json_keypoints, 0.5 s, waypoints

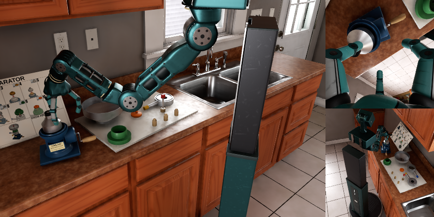R 598 138 211, 1 -2 -100, -97 25 -2, 101, tips 0 -51 152, 54 31 152, -55 32 152. Base. Camera -73 959 752, 26 -85 -46, -96 -29 1
{"arm": {"points": [596.5, 139.7, 330.6, 656.9, 122.3, 211.7, 539.4, 152.8, 209.6], "thumb": [0.0, -51.1, 152.5], "index": [54.2, 31.3, 152.1], "middle": [-54.8, 31.6, 152.2]}, "base": [0.0, 0.0, 0.000]}

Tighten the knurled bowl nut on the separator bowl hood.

{"arm": {"points": [649.2, 128.2, 325.7, 714.4, 127.0, 205.5, 583.1, 129.7, 205.9], "thumb": [0.0, -64.5, 151.8], "index": [54.5, 31.4, 152.1], "middle": [-54.9, 32.0, 152.2]}, "base": [0.3, 0.0, 0.003]}
